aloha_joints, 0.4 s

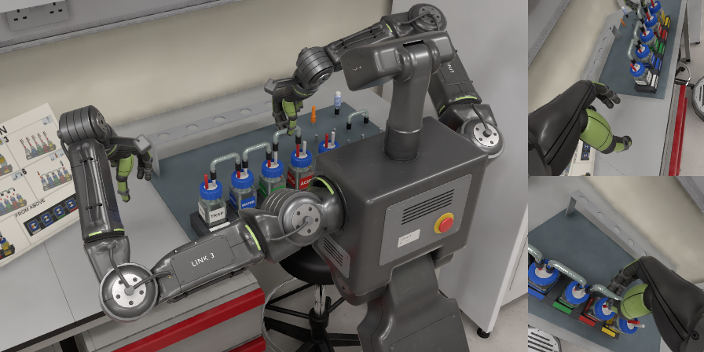R joints 118 17 -93 113 84 -88 95, 403 19 241, -7 -1 -100, 100 3 -7, 7, tips 15 34 124, 24 56 125, 6 56 126, -10 43 56, -22 42 51. L joints 151 98 -111 106 115 -98 -27, 319 428 283, -1 1 -100, -68 73 1, 60, tips 15 -9 124, 24 -85 125, 6 -85 126, -10 -40 66, -22 -40 59. Torso joints 457. Base. Camera -669 663 1038, 70 -38 -60, -49 -87 -2
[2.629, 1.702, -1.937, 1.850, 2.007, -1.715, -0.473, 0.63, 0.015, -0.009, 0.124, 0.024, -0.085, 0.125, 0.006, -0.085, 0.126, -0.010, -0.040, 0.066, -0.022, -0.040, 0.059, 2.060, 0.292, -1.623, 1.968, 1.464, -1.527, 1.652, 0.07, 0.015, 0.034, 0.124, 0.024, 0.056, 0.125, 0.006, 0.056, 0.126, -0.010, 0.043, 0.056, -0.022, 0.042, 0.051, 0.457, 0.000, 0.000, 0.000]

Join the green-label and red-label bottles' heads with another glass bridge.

[2.629, 1.702, -1.938, 1.850, 2.007, -1.715, -0.473, 0.63, 0.016, -0.009, 0.124, 0.024, -0.085, 0.125, 0.006, -0.085, 0.126, -0.010, -0.040, 0.065, -0.021, -0.040, 0.059, 2.054, 0.267, -1.642, 1.965, 1.450, -1.541, 1.668, 0.00, 0.015, 0.046, 0.121, 0.023, 0.052, 0.123, 0.006, 0.050, 0.123, -0.010, 0.043, 0.055, -0.021, 0.041, 0.052, 0.457, 0.000, 0.000, 0.000]
